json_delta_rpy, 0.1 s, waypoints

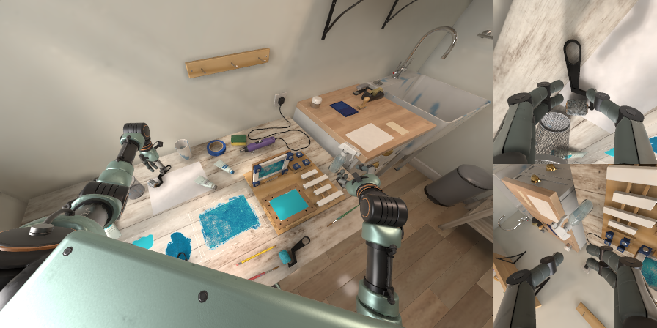R 559 -271 234, 87 -6 -49, -32 68 -66, 34, tips 0 -26 146, 12 25 147, -12 25 147. L 487 569 56, -10 2 -99, -21 -98 0, 34, tips 0 26 145, 12 -25 147, -12 -25 146. Base. Head 14 52. Camera 126 19 726, 60 15 -79, 24 -97 0

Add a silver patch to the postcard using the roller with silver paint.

{"right": {"position": {"x": 0.4, "y": -0.4, "z": -0.2}, "rotation": {"roll": 0.0, "pitch": 0.1, "yaw": 0.0}, "thumb": {"thumb_x": 0.0, "thumb_y": -0.3, "thumb_z": -0.8}, "index": {"index_x": 0.0, "index_y": 0.4, "index_z": 0.0}, "middle": {"middle_x": 0.0, "middle_y": 1.4, "middle_z": -0.8}}, "left": {"position": {"x": 1.1, "y": 0.3, "z": -34.6}, "rotation": {"roll": 0.2, "pitch": -0.1, "yaw": -0.2}, "thumb": {"thumb_x": 0.0, "thumb_y": 0.4, "thumb_z": 0.5}, "index": {"index_x": 0.0, "index_y": -0.3, "index_z": 0.1}, "middle": {"middle_x": 0.0, "middle_y": -0.1, "middle_z": -0.1}}, "base": {"forward": 0.1, "left": -0.1, "turn_left": 0.0}, "head": {"pan": -0.4, "tilt": 0.2}}
